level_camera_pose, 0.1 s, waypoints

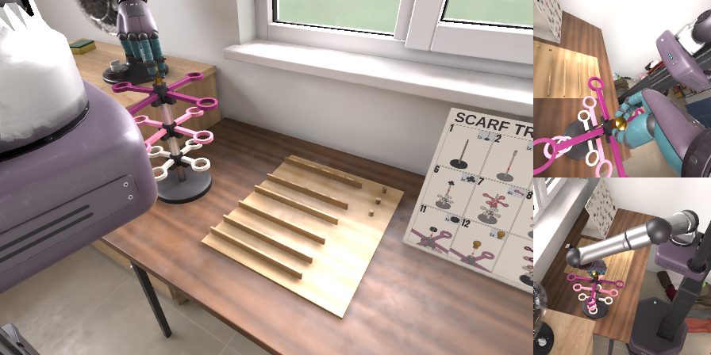R -248 239 704, 1 100 0, 33 0 -94, 20, tips 15 27 124, 23 62 125, 6 63 125, -10 43 56, -22 42 51. Base. Camera 563, -2 61 79, 100 3 0
R438560426501600500533500406020t500500500i500500500m500500500r500500500l500500500 B500500500

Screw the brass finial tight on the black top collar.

R438560426500600500527500404006t500514496i499496498m500495498r500499501l501499501
